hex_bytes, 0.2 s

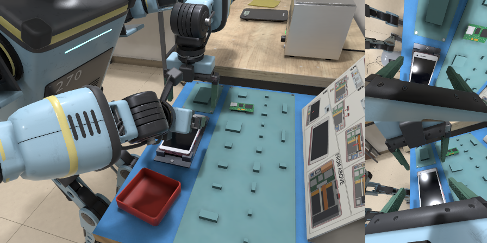R -26 380 513, 24 58 78, 95 1 -30, 110. L 9 391 606, 0 100 1, 95 1 -31, 110. Base. Camera 468, -2 61 79, 100 4 0

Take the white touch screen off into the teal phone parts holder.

8037FC8308008008000008037FC802800800800000800800800
